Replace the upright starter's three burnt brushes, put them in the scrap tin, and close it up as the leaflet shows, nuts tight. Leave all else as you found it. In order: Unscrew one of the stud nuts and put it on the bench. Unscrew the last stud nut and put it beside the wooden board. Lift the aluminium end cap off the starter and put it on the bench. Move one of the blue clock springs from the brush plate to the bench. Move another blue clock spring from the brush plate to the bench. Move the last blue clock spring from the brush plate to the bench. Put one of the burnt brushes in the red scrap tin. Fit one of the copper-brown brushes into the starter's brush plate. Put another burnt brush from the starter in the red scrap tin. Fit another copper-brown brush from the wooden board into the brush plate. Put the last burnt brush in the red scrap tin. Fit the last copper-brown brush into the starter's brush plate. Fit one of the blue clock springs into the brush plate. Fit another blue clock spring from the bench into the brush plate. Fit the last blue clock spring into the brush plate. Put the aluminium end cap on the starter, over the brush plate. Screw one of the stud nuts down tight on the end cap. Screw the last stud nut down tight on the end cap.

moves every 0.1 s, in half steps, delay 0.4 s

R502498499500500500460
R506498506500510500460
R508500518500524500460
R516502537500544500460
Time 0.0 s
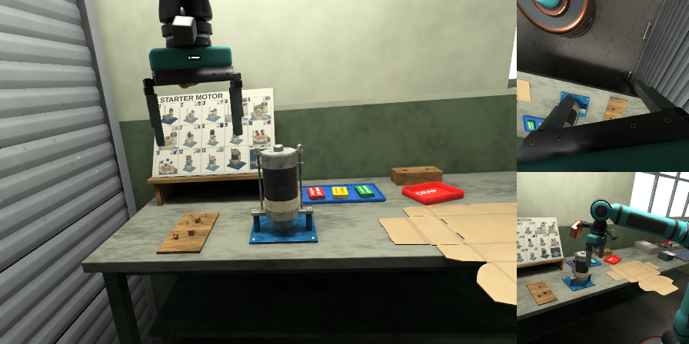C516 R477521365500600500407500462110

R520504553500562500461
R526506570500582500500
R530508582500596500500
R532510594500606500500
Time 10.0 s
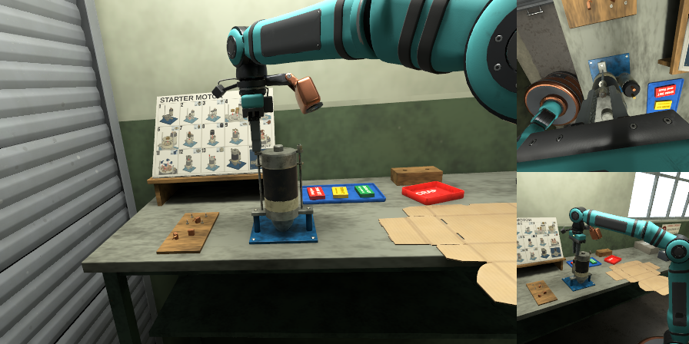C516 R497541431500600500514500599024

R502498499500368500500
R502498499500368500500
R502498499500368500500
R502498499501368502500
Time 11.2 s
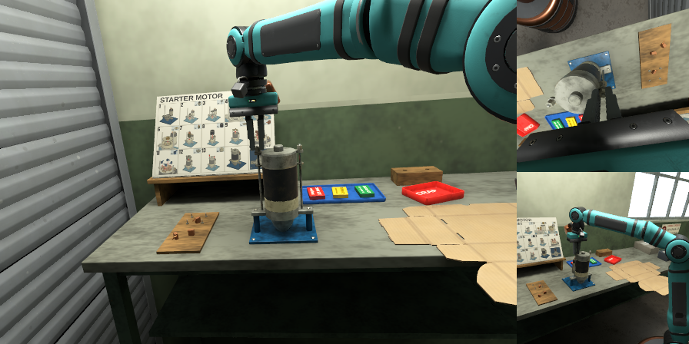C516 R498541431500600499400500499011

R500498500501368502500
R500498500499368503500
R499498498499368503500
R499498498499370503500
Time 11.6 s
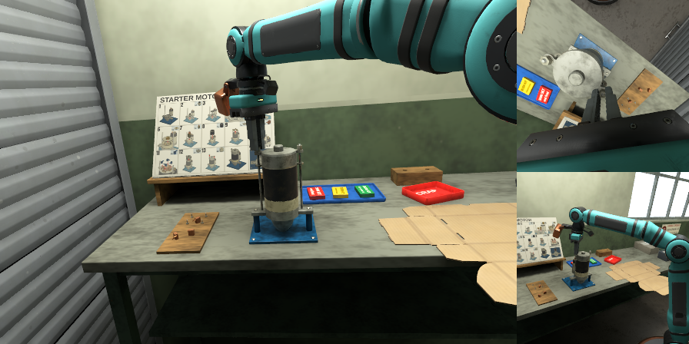C516 R498541431501600500439500420011

R499498498499368503500
R499498498499368503500
R499498498498368501500
R499498498500368500500
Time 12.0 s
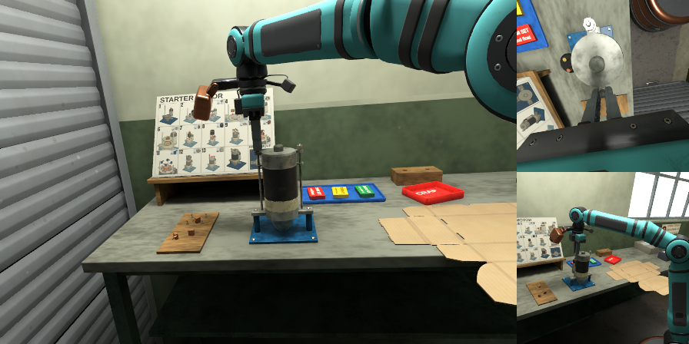C516 R498541431500600500516500401011

R499498498500368500500
R499498498500368500500
R499498498500382500500
R501498497500424500500
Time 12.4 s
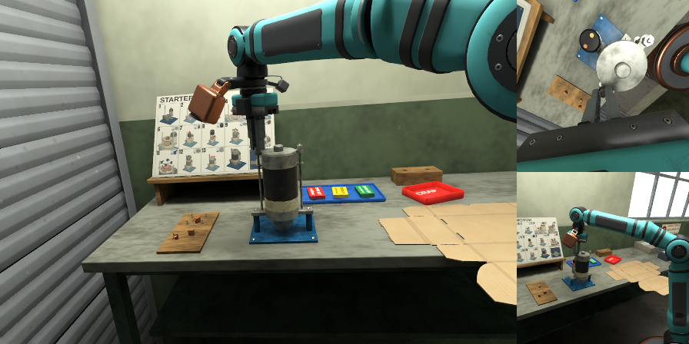C516 R498540431500600500583500444011

R501498497500466500500
hold
hold
R501498497500544500513
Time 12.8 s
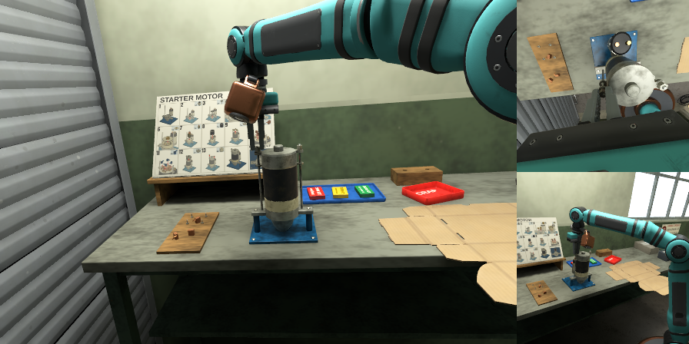C516 R497540431500600500599500513011

R501498497500590500500
R501498497500626500500
R501498497500632500500
R501498497500632500500
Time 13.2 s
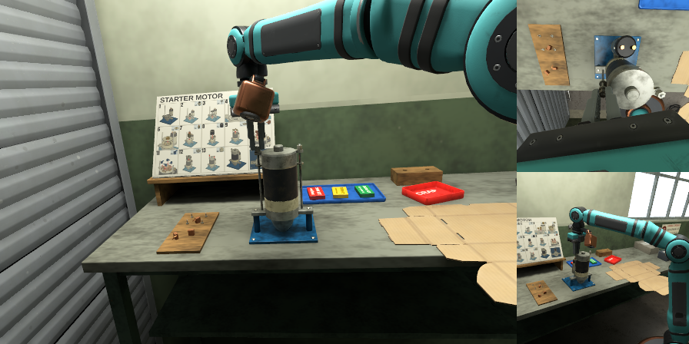C516 R497540431500600500599500515011

R501498497500632500500
R502498499501632502500
R502498499501632502500
R502496499501630502500
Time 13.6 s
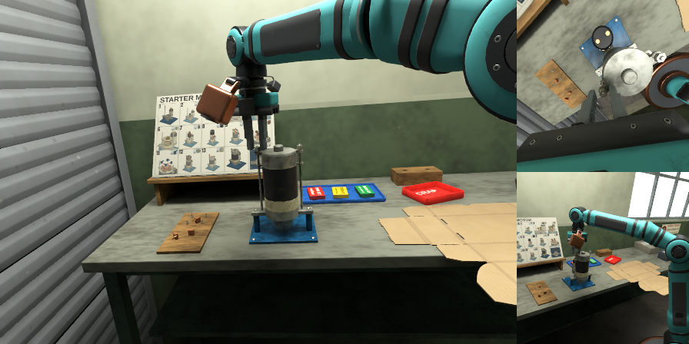C516 R497541431500600500584500446024

R502496499500630500500
R502496499500632500500
R501498497500632500500
R501498497500632500500
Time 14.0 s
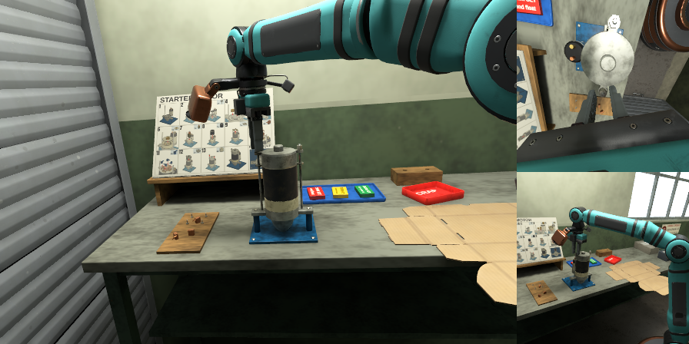C516 R497541431500600500518500402024

R501498497500630500500
R502498499502632499500
R502498499502632499500
R501498497500632500500
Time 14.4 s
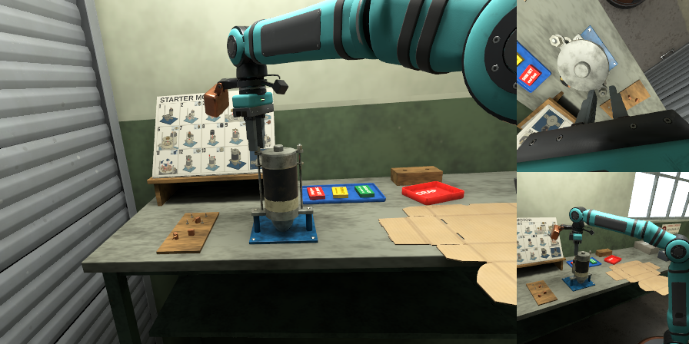C516 R497540431499600499433499426024

R501496497500630500500
R502496499499630498500
R502496499499632498500
R502498499499632498500
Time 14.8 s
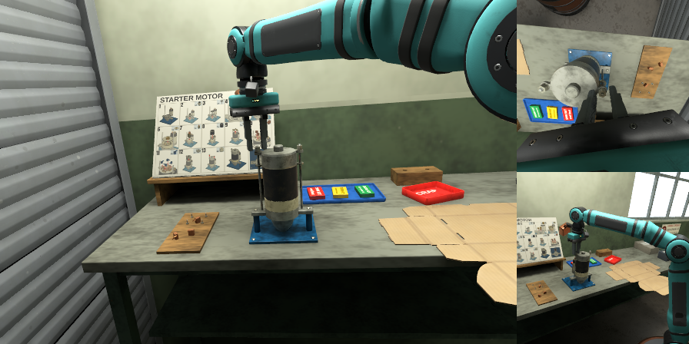C516 R497541431499600500401499488024

R501498497500632500500
R501498497500632500500
R501498497500632500500
R502498499500632500500
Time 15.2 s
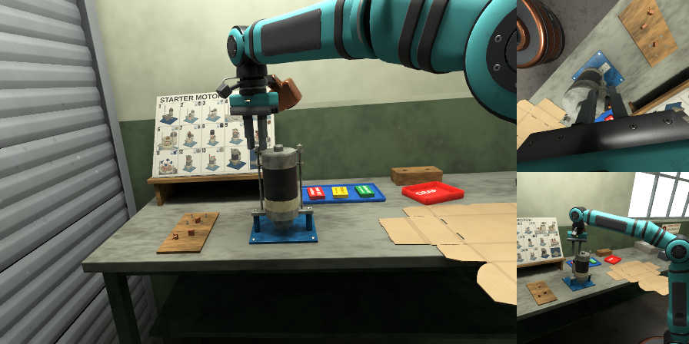C516 R497540431500600500423500564024

R502498499498630501476
R502498499498574501500
R502496499498486501500
R502496499499410498500
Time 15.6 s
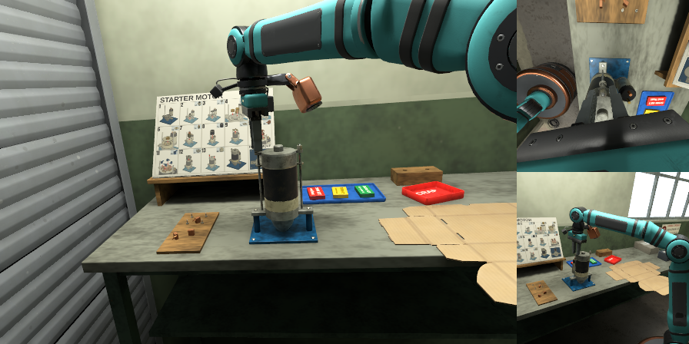C516 R497541431500600500494500600024

R502496499500376500500
R502496499500368500500
R502496499501366502500
R502496499503368501500
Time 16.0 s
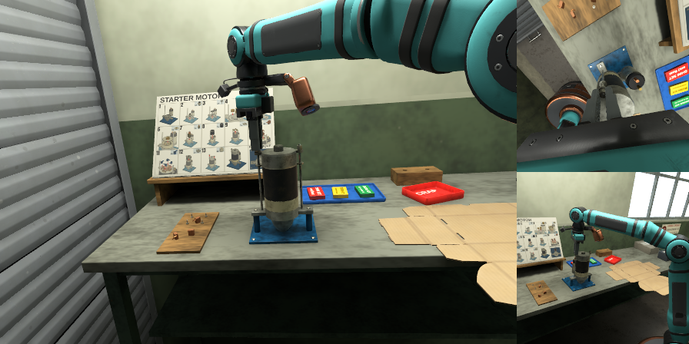C516 R497541431499600500525500597011

R502496499503368501500
R502496499503368501500
R502496499501368502500
R500496500501370502500
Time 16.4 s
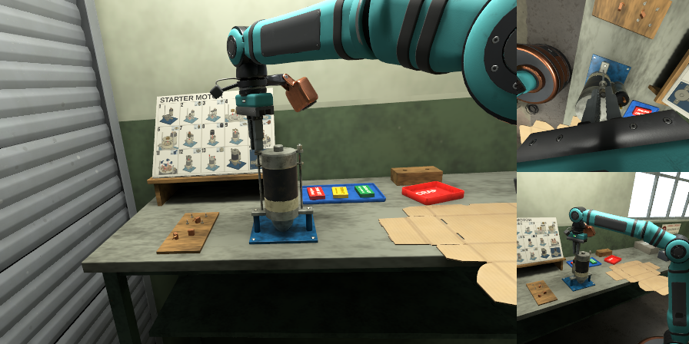C516 R497541431500600499447501585011

R500496500501370502500
R500496500501368502500
R500496500501368502500
R500496500501368502500
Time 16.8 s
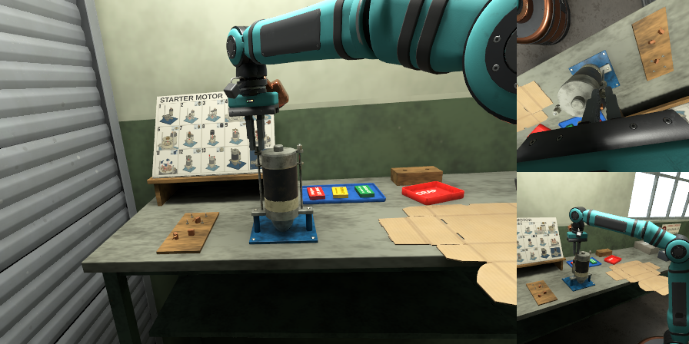C516 R497541431500600499402501519011

R500496500499368503500
R500496500499368503500
R500496500499368503500
R499496498499370503500
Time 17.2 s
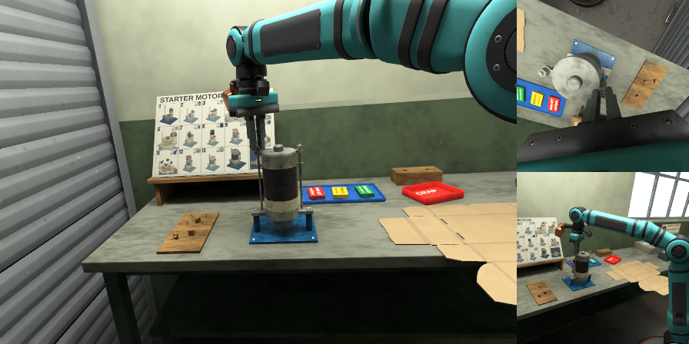C516 R498540431501600500418500442011

R499496498499370503500
R499496498499368503500
R499496498499368503500
R499496498499368503500
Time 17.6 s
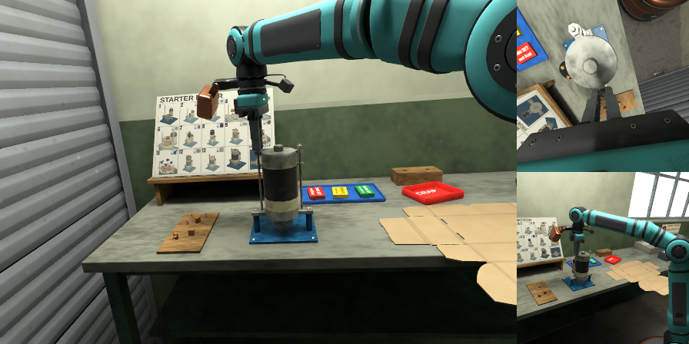C516 R498540431501600500496500400011

R499496498500368500500
R499496498500368500500
R499496498500368500500
R499496498500382500500
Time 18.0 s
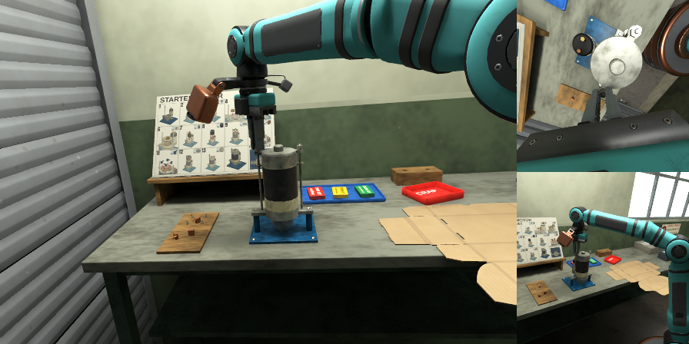C516 R498540431500600500563500422011

R501498497500422500500
hold
hold
hold
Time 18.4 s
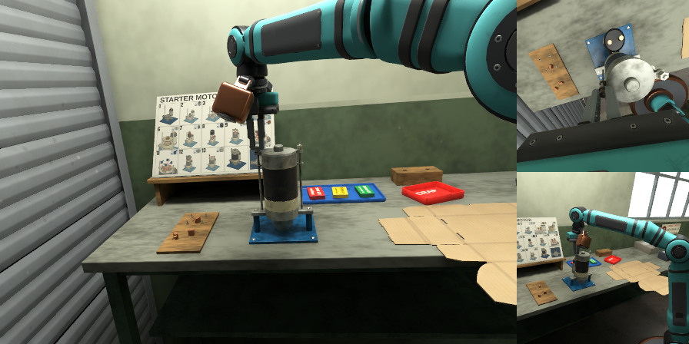C516 R498540431500600500600500501011

R501498497500546500513
R501498497500592500500
R501498497500626500500
R501498497500632500500
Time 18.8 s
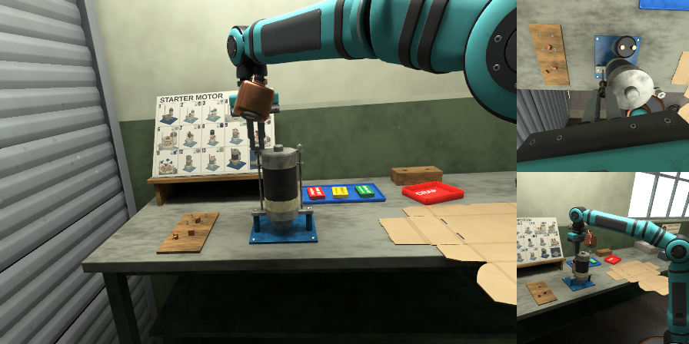C516 R497540431500600500599500516011

R501496497500632500500
R501496497500632500500
R502496499501630502500
R502498499501630502500
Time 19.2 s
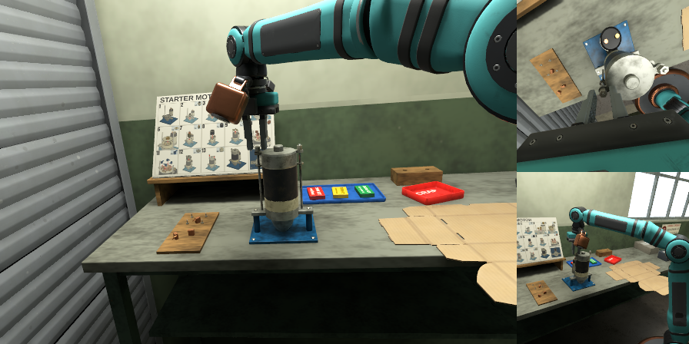C516 R497540431500600500589500454024

R502498499501632502500
R501498497500632500500
R502498499500632500500
R502498499500630500500
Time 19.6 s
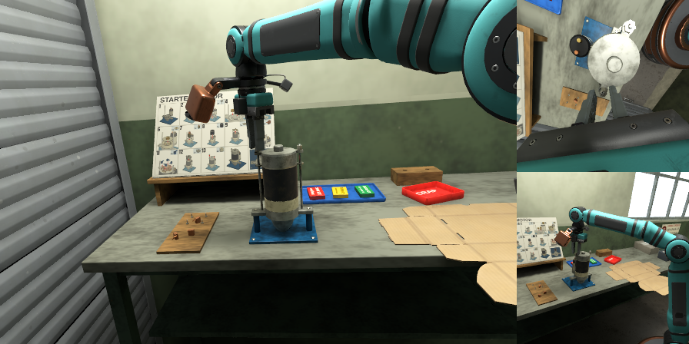C516 R497540431500600500538500407024

R502498499500632500500
R501498497500632500500
R501496497502632499500
R501496497502630499500
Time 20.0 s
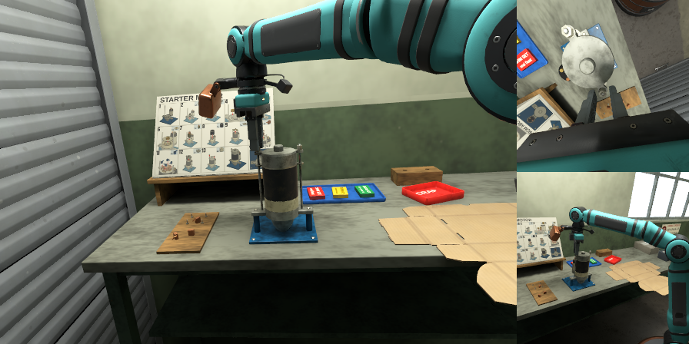C516 R497540431500600499458499409024

R501496497499630498500
R502498499500632500500
R502498499500632500500
R502498499500632500500
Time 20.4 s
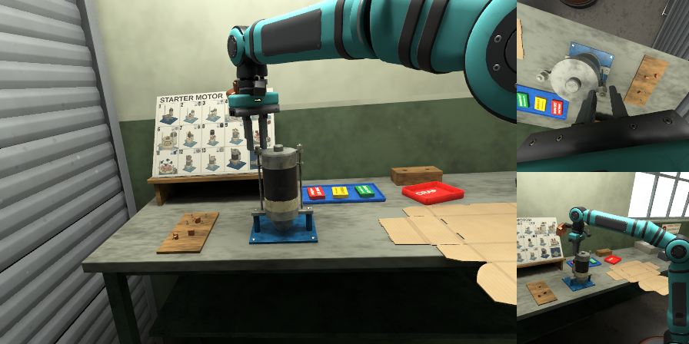C516 R497540431499600500405499468024

R501498497499632498500
R502498499499632498500
R502498499499632498500
R501496497500630500500
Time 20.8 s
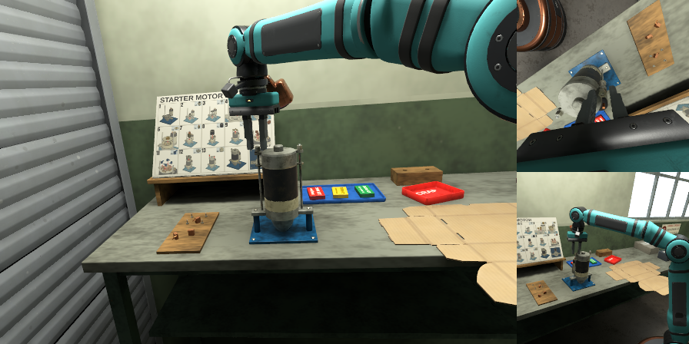C516 R497540431499600500412499547024

R501498497500630500500
R501498497500630500476
R502498499498576501500
R502496499498488501500
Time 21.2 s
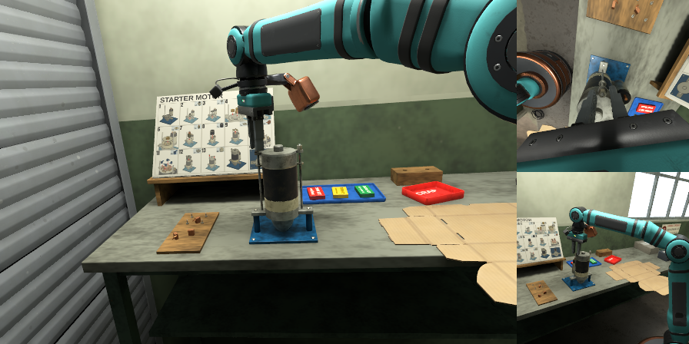C516 R497540431500600500474500597024

R502496499498410501500
R502496499500374500500
R502496499500368500500
R502496499503368501500
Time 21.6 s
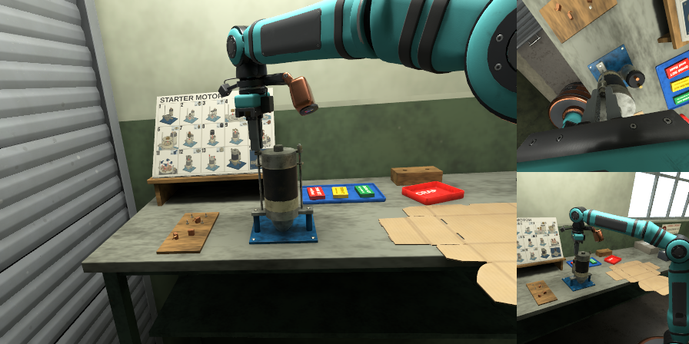C516 R497540431500600500533500595011

R502496499503368501500
R502496499501368502500
R502496499501368502500
R502496499501368502500
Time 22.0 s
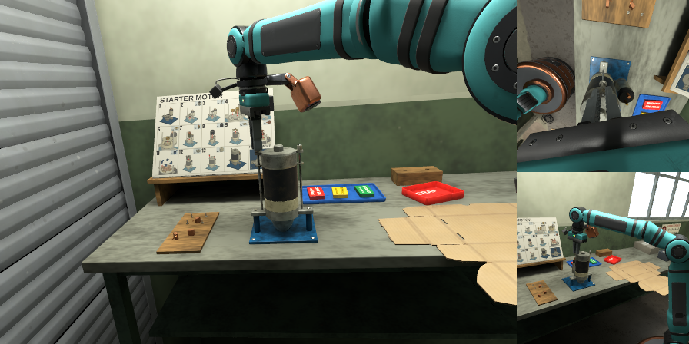C516 R497540431500600499465501594011

R500496500503368501500
R500496500503368501500
R500496500501370502500
R500496500501370502500
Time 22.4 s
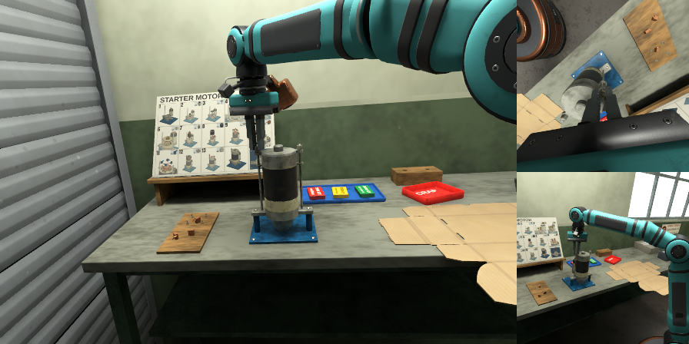C516 R497540431500600499404500529011

R500496500501368502500
R500496500501368502500
R500496500499368503500
R500496500499368503500
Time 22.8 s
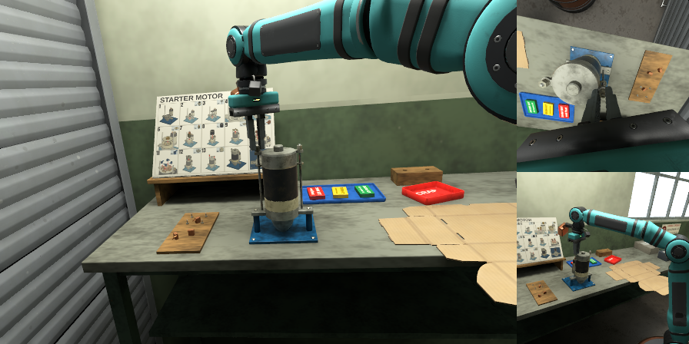C516 R498540431501600499413500451011

R499496498499368503500
R499496498499368503500
R499496498499370503500
R499496498499368503500
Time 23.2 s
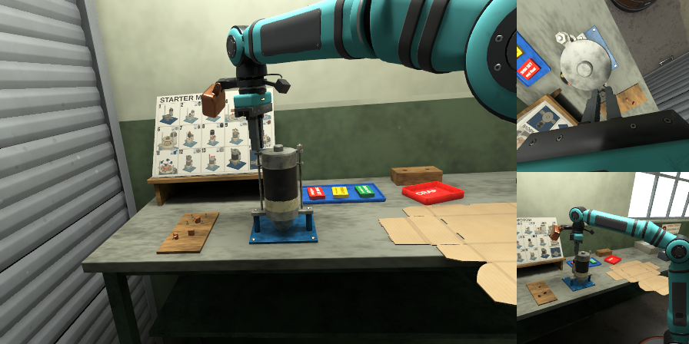C516 R498540431501600500476500403011

R499496498500368500500
R499496498500368500500
R499496498500370500500
R499496498500370500500
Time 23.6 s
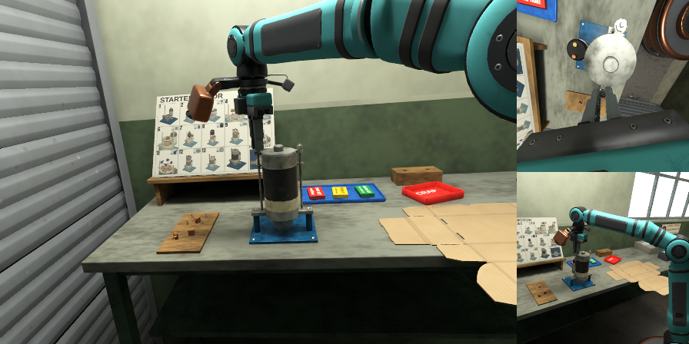C516 R498540431500600500545500411011

R499496498500382500500
R501498497500422500500
R501498497500464500500
hold
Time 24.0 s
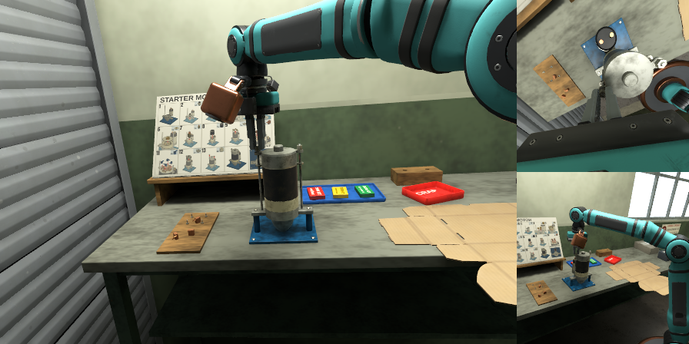C516 R498540431500600500598500482011

hold
R501498497500546500513
R501498497500590500500
R501498497500624500500
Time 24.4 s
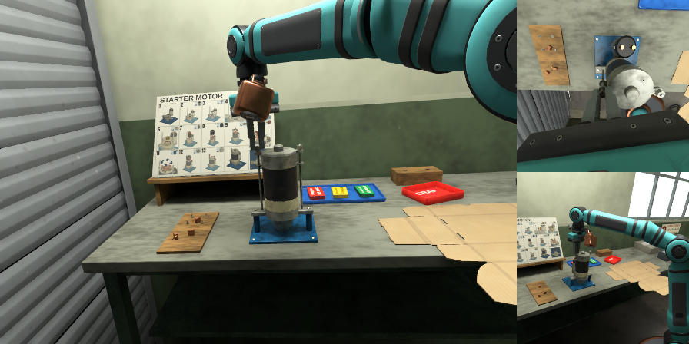C516 R497540431500600500599500516011

R501498497498628501500
R501496497498630501500
R501496497500630500500
R501498497500630500500
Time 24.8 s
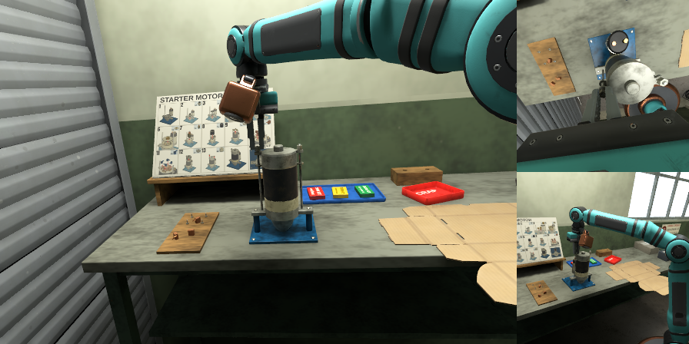C516 R498540431500600500599500483011

R501498497500630500500
R502498499501630502500
R502498499502630499500
R502498499502630499500
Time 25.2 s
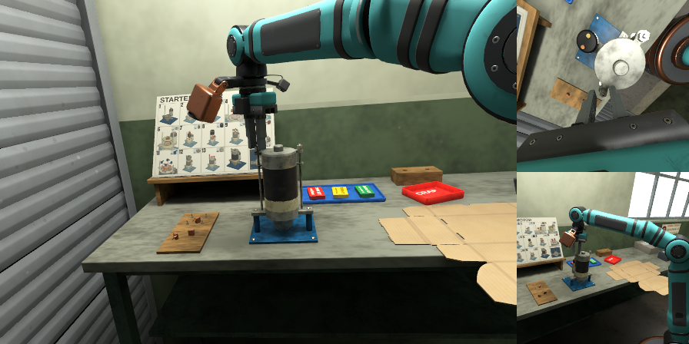C516 R497540431500600499548499412024

R501498497500630500500
R502496499500630500500
R501496497500630500500
R502496499502630499500
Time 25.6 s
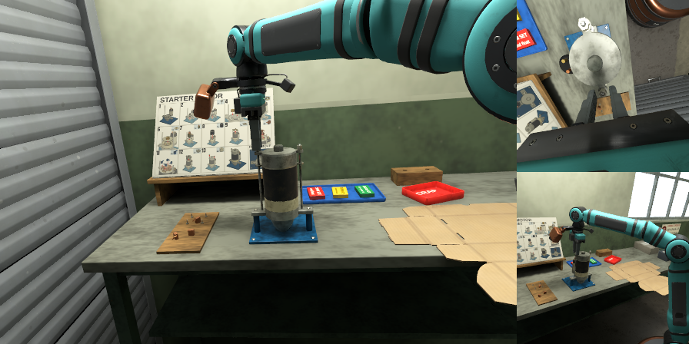C516 R497540431500600499480499402024

R501498497502630499500
R502498499500630500500
R501498497500628500500
R502498499500628500500
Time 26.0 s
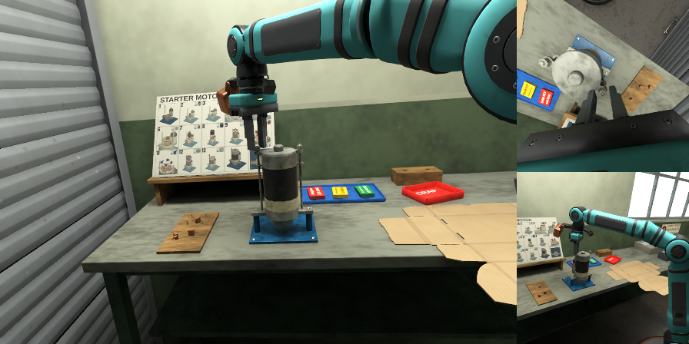C516 R497540431500600499415499447024

R501498497499630498500
R502498499499630498500
R502498499499630498500
R502496499500630500500
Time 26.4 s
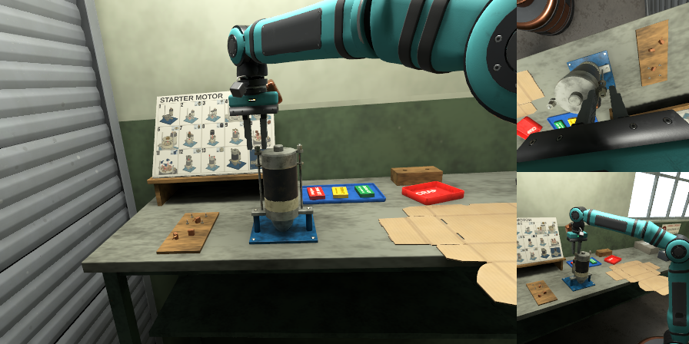C516 R497540431499600500406499533024

R501496497500630500500
R501496497500630500500
R501498497499628498476
R502498499500574500500
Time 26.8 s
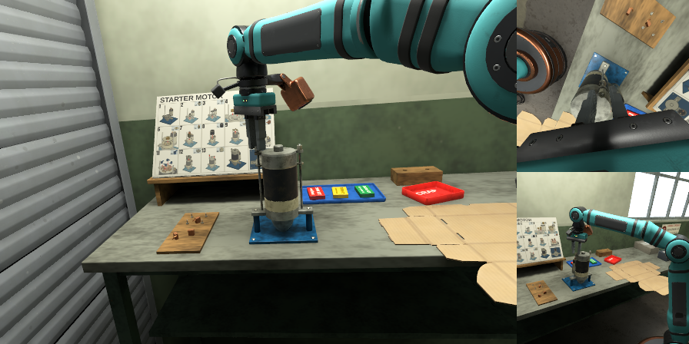C516 R497540431500600500450500586024

R502498499498486501500
R502498499498410501500
R502498499500374500500
R502498499500368500500
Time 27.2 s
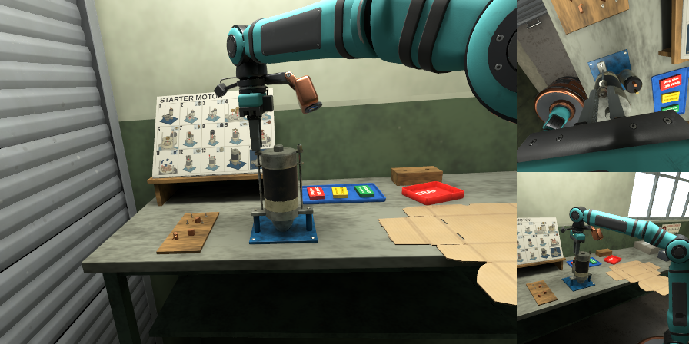C516 R497540431500600500526500596013

R502498499501368502500
R502498499501368502500
R502498499503368501500
R502498499503368501500
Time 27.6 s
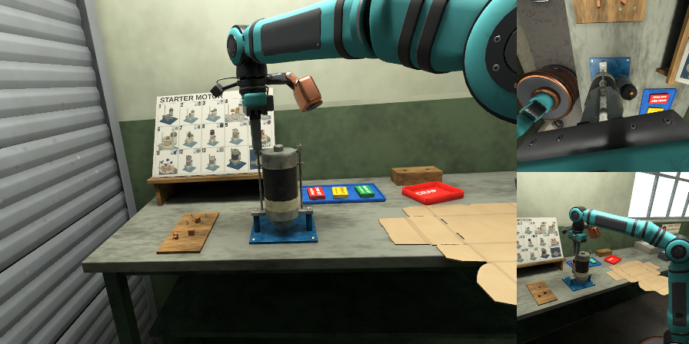C516 R497540431500600499468501595012

R500498500503368501500
R500498500501368502500
R500498500501368502500
R500498500501370502500
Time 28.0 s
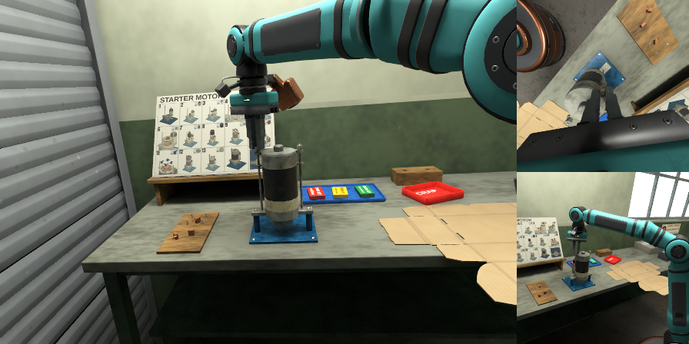C516 R497540431500600499414501551012

R500498500501370502500
R500498500499368503500
R500498500499368503500
R500498500499368503500
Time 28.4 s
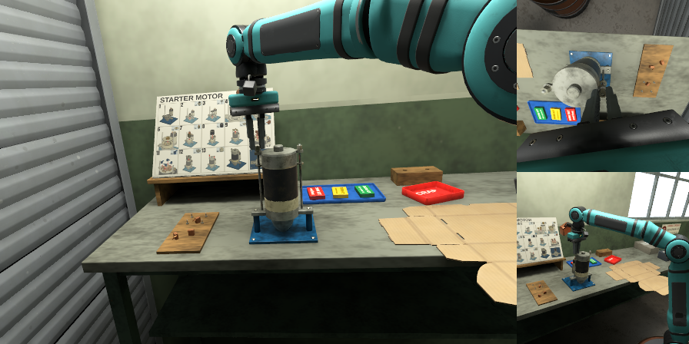C516 R498540431501600500407501463012

R500498500499370503500
R499498498499368503500
R499498498499368503500
R499498498501368502500
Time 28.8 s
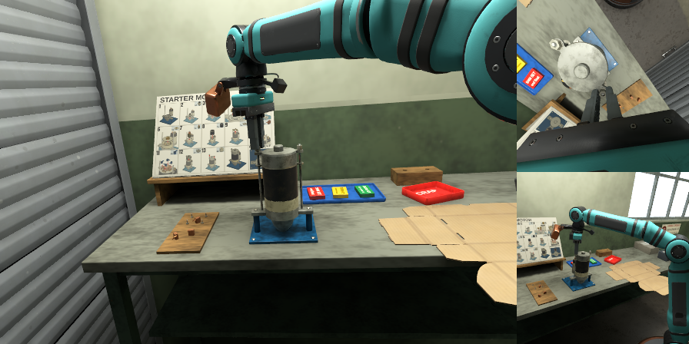C516 R498540431501600500463500407012

R499498498501368502500
R499498498500368500500
R499496498500368500500
R499496498500370500500
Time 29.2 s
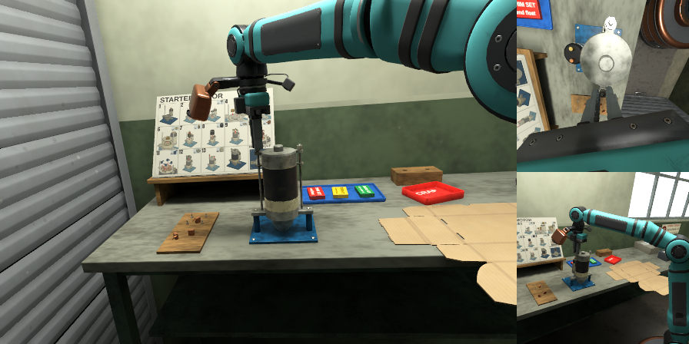C516 R498540431500600500543500410012

R499494498500370500500
R501494497500382500500
R501494497500422500500
hold
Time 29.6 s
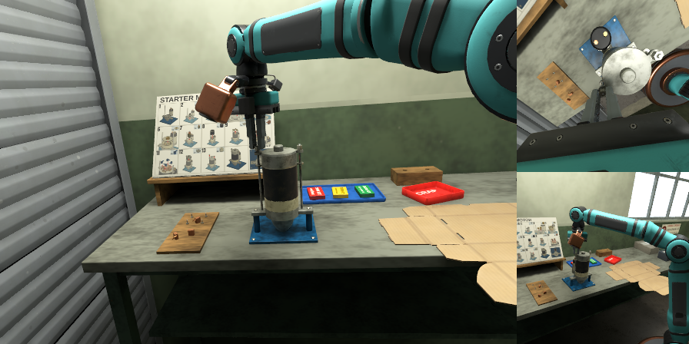C516 R498540431500600500592500460012

R501496497500492500500
hold
R502498499
hold
